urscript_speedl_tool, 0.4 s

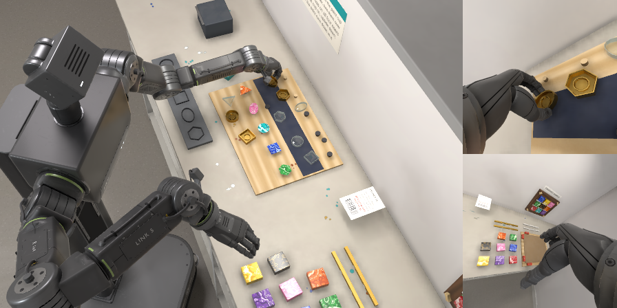R -15 1082 454, 0 100 0, 97 0 -24, 81, tips 13 -10 103, 18 89 104, 3 90 105, -11 90 102, -24 88 86. L 118 1505 1239, 0 100 0, -72 0 -69, 32, tips 13 -17 104, 20 -61 105, 5 -62 105, -8 -34 54, -18 -33 49. Base. Camera 1531, -1 85 52, 100 2 0

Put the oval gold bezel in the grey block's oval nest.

speedl(in_tool([0.000, 0.000, 0.000, 0.00, 0.00, 0.00]), a=5) # right
rq_move(0) # right
set_thumb([0.000, 0.000, 0.000]) # right
set_index([0.000, 0.000, 0.000]) # right
set_middle([0.000, 0.000, 0.000]) # right
set_ring([0.000, 0.000, 0.000]) # right
set_little([0.000, 0.000, 0.000]) # right
speedl(in_tool([-0.003, 0.012, -0.054, 0.00, 0.00, 0.01]), a=5) # left
rq_move(203) # left
set_thumb([0.000, -0.006, -0.001]) # left
set_index([0.000, 0.005, 0.000]) # left
set_middle([0.000, 0.006, 0.001]) # left
set_ring([0.000, 0.000, -0.004]) # left
set_little([0.000, 0.000, -0.007]) # left
set_base([0.000, 0.000, 0.000])
